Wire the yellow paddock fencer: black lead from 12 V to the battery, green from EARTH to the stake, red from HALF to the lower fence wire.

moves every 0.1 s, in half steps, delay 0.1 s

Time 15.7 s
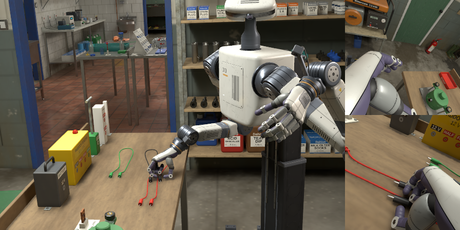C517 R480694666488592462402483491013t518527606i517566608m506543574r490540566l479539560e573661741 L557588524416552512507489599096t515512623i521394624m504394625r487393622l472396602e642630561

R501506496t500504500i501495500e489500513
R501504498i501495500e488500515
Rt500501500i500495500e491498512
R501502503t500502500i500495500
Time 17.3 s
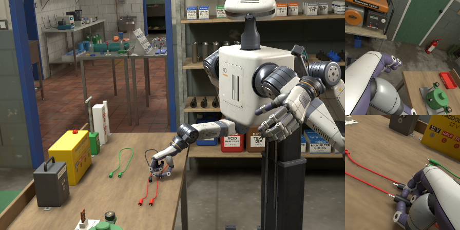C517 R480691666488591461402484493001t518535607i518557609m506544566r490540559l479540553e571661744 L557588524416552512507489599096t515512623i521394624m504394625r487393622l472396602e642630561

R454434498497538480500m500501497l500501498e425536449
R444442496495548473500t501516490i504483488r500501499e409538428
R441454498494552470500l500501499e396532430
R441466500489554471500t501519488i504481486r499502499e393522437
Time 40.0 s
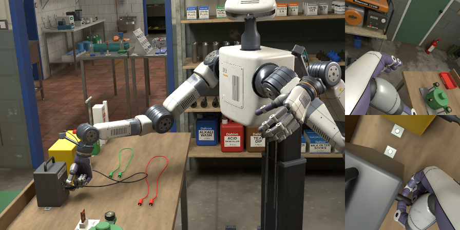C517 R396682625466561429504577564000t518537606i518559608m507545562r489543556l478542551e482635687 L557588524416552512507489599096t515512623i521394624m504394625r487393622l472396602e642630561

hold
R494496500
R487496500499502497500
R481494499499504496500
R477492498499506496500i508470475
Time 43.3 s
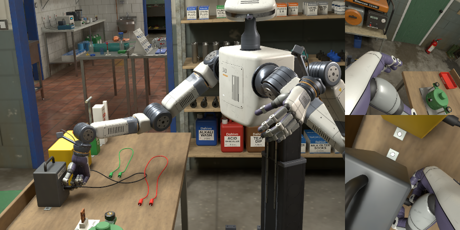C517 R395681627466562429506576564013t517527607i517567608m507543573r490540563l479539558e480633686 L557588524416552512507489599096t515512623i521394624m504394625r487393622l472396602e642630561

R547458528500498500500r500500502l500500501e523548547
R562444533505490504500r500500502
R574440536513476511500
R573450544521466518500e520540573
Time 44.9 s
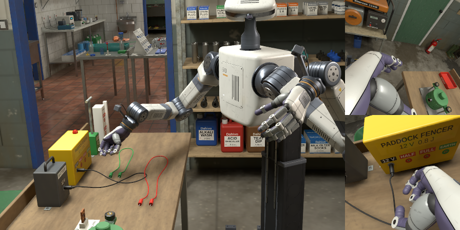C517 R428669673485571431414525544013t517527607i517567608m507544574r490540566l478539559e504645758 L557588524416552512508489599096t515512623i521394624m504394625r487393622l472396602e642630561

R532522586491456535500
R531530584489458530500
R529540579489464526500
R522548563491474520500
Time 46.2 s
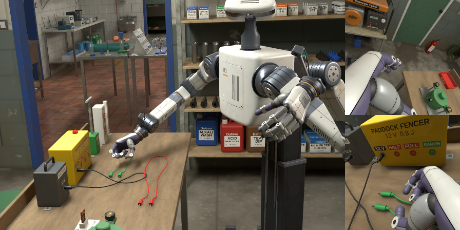C517 R438682696494562422400500507013t517527607i517567608m507544574r490540566l478539559e520624785 L557588524416552512507489599096t515512623i521394624m504394625r487393622l472396602e642630561

R499506457530500507500
R499506455537500509500e487546465
R498508452541500511500e483548460
R498510454541500511500e481550453
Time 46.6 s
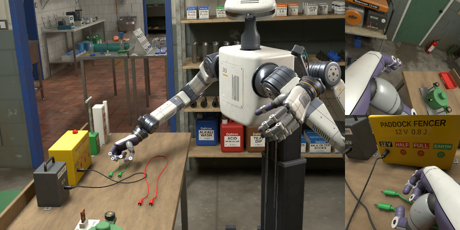C517 R437684689491574433400495507013t517527607i517567608m507544574r490540566l478539559e519631781 L557588524416552512507489599096t515512623i521394624m504394625r487393622l472396602e642630561

R499514455541500511500e479554446
R501520456539502510500e481554442
R500530466531502509500
R499536478519500507500
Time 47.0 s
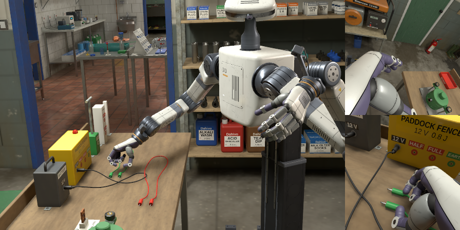C517 R437687682485588455401486505013t517527607i517567608m507544574r490540566l478539559e515641771 L557588524416552512507489599096t515512623i521394624m504394625r487393622l472396602e642630561

R501538492
R501528498
R501516503
hold
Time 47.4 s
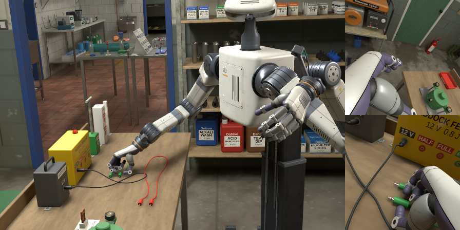C517 R437694679483591463402483503013t517527607i517567608m507544574r490540566l478539559e516646766 L557588524416552512507489599096t515512623i521394624m504394625r487393622l472396602e642630561

hold
R500500500
hold
R501502498t500505500i501495500
R499504497
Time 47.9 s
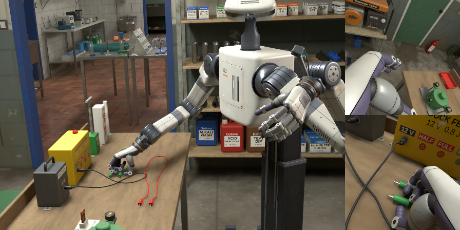C517 R437694679483591463402483503013t517527607i517567608m507544574r490540566l478539559e516647765 L557588524416552512507489599096t515512623i521394624m504394625r487393622l472396602e642630561

R499504496i501495500
R499504497i500495500
R500504500t500501500i500495500
Rt500502500i500495500
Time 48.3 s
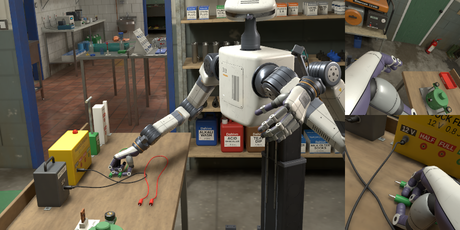C517 R437695679483591463402483503005t518532607i518560608m507544574r490540566l478539559e516647765 L557588524416552512507489599096t515512623i521394624m504394625r487393622l472396602e642630561

R501502503t500503500i500499500
R501502504t500499499i500499499
Rt501511494i503488493m500500499r500501499l501500499
Rt502522486i505478484m500500497r500500497l501500497
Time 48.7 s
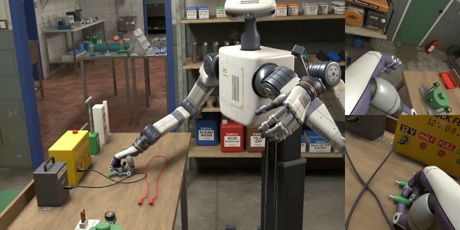C517 R437695679483591463402483503003t518533606i519558608m507544574r490540566l478539559e516647765 L557588524416552512507489599096t515512623i521394624m504394625r487393622l472396602e642630561

Rt504529479i505474477
Rm500500497r500500497l501500497
Rt505529478i506472476m500500497r500500497l501500498
Rt504525483i506474480m500500497l501500498
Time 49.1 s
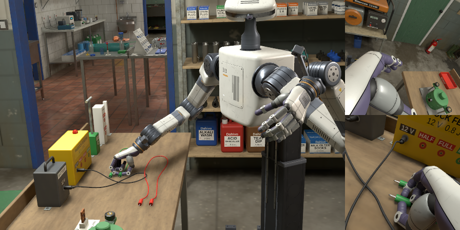C517 R437695679483591463402483503000t517536606i518558608m507544570r490540562l479539556e516647765 L557588524416552512507489599096t515512623i521394624m504394625r487393622l472396602e642630561

R500498500t504521486i506476483m500500497r500500497l500500498
R500490500t503517489i505480486m500500497l500500498
R498478499501502498500t503513492i504484489m500500497r500501497l500500498
R495462502500512494500m500500497r500501497l500501498
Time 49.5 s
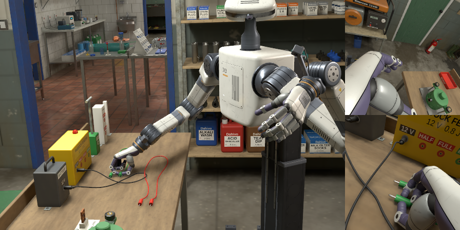C517 R437694679483591463402483503000t517535606i518557609m507544566r490540559l479539553e516647765 L557588524416552512507489599096t515512623i521394624m504394625r487393622l472396602e642630561

R494450504498524487500
R493446508495538479500i503485490m500501498r500501499l500501499e477504481
R490446511491546473500e472508471
R487452517488552470500t502515491i504483489r499502499l500501499
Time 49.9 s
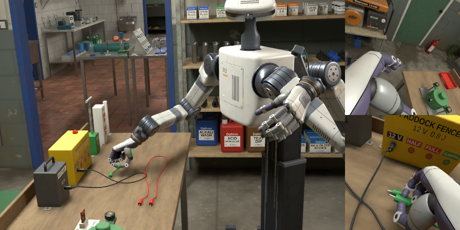C517 R436685681485592464403493521001t518535606i519557608m507544563r490541557l478541552e514647764 L557588524416552512507489599096t515512623i521394624m504394625r487393622l472396602e642630561

R486458520486552469500t502518489i504481486
R485464522483552470500t503521486i505478483
R485470524480552473500t503524484i506476481r500501500
R483476528477554475500t504526481i507474478
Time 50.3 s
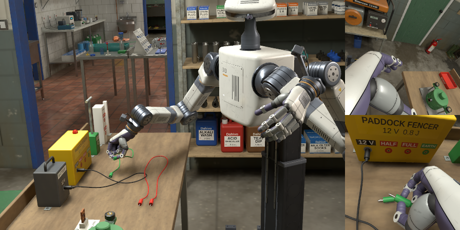C517 R433677684490590458416515553001t518535606i518557608m507545563r490542556l478541551e509650757 L557588524416552512507489599096t515512623i521394624m504394625r487393622l472396602e642630561

R483478530477554477500t503523485i506477482m500501499r500501499l500501499
R482482532473554480500t502519488i505480485m500501498r500501498
R484486532472554483500t502515492i504483489e502514477
R485492535471554485500t501514492i503485490
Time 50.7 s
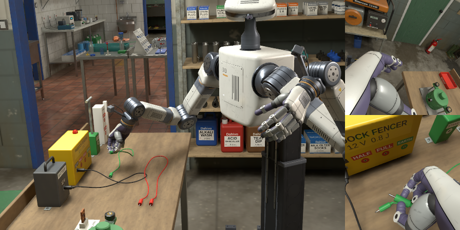C517 R430673690486584447443537574002t518535606i518557609m507546561r490544555l478542550e508653750 L557588524416552512507489599096t515512623i521394624m504394625r487393622l472396602e642630561

R486498538470552489500m500500501r500500501
R488506538469552491500
R492514540468552495500
R492522540469554497500
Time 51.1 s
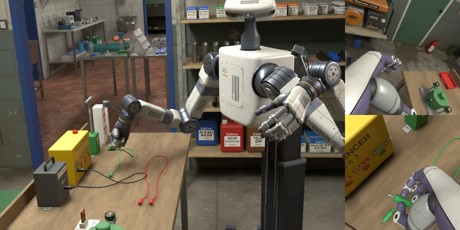C517 R427672696471574439474556579002t518535606i519557609m507546562r490544555l478542550e511656746 L557588524416552512507489599096t515512623i521394624m504394625r487393622l472396602e642630561

R492528540468554501500
R487532536471550504500t502515491i503483488l501499501
R480532531475542506500t501514492i502484489e534518478
R470528523482532504500
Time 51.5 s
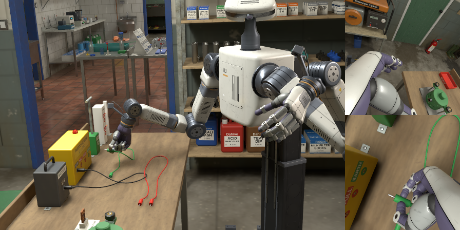C517 R424677704450560438499571570002t518534606i519557609m507546562r490544556l478542550e520662741 L557588524416552512507489599096t515512623i521394624m504394625r487393622l472396602e642630561

R467522515489520502500
R476512508495510502500
hold
hold
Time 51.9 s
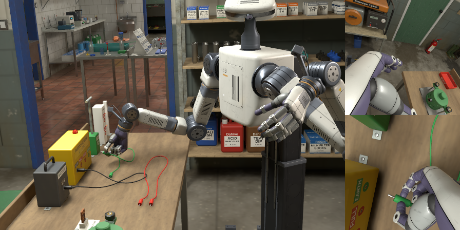C517 R418681707441555441506577564002t518534606i520557609m507546562r490544556l478541551e521663738 L557588524416552512507489599096t515512623i521394624m504394625r487393622l472396602e642630561

hold
hold
R487502502498494493500
R475504504498488489500
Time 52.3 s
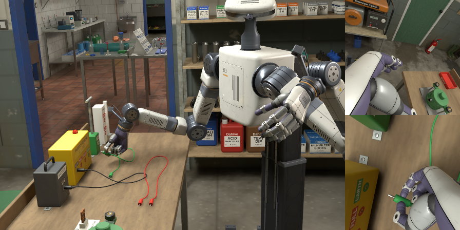C517 R418681707441555441506576564002t518534606i520557609m507546562r490544556l478541551e521663738 L557588524416552512507489599096t515512623i521394624m504394625r487393622l472396602e642630561

R466504505498482482500
R466506505497480480500
R468504505497480480500
R471502504497482484500
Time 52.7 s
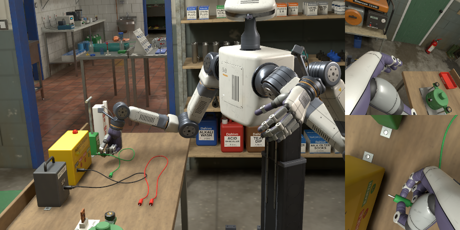C517 R413682707455559433508577563002t518534606i520557609m507546562r490544556l478541551e512659739 L557588524416552512507489599096t515512623i521394624m504394625r487393622l472396602e642630561

R473502503500488489500
R475502504500494494500
R478500503
R483500500
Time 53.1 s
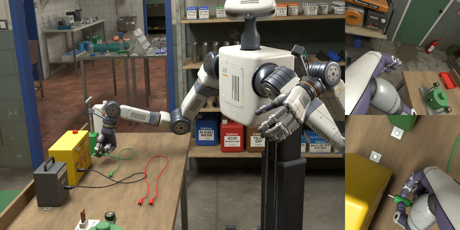C517 R408682708464562430509577564002t518534606i520557609m507546562r490544556l478541551e503655738 L557588524416552512507489599096t515512623i521394624m504394625r487393622l472396602e642630561

R487500500
R489500502
R489500502t501513493i502484489
R489498500
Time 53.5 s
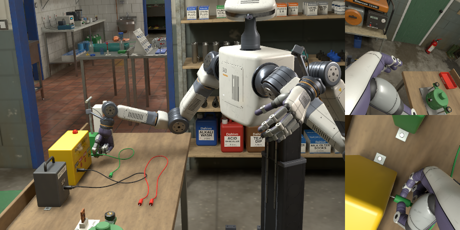C517 R406682708464562430509577564002t518534606i520557609m507546562r490544556l478541551e501654738 L557588524416552512507489599096t515512623i521394624m504394625r487393622l472396602e642630561

R492498499t503517491i503482486
Rt503520488i504479483
Rt504523486i505477481
Rt504525483i506475478
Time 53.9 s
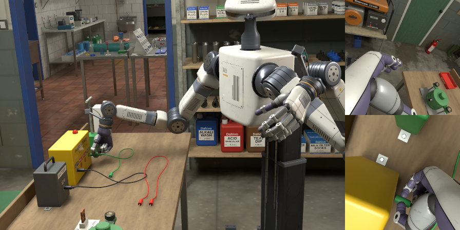C517 R405682708464562430509577564002t518535606i519557609m507546562r490544556l478541551e500653737 L557588524416552512507489599096t515512623i521394624m504394625r487393622l472396602e642630561

Rt505528480i507473475
Rt505529479i508472474
R498498499t504525483i507475478m500500499r500500499l500501499
R492498499501502498500t503521487i506477482m500501498r500501498
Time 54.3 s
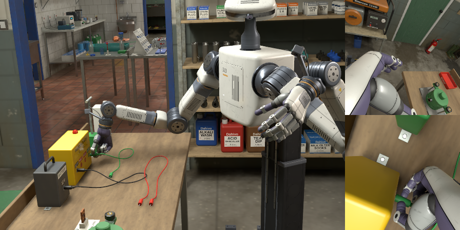C517 R404682708464562430509577564001t518535607i518557609m507546562r490544556l478541551e499653737 L557588524416552512507489599096t515512623i521394624m504394625r487393622l472396602e642630561

R485496499499502496500t502517490i505481485l500501499
R479494499499504496500t502516490i504482486
R477494498499506496500t503519488i505479483m500499501
R476492496499506496500t504522486i506476480m500499502r500499501l500500501
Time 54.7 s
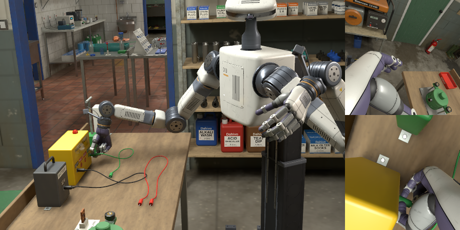C517 R403682708465563431512576563002t517535606i518558609m507547560r490544554l478543549e497652736 L557588524416552512507489599096t515512623i521394624m504394625r487393622l472396602e642630561

R479490494t505524484i507474477
R479490494t506526482i507472475l501499501
Rt506527478
R480490497499500502500
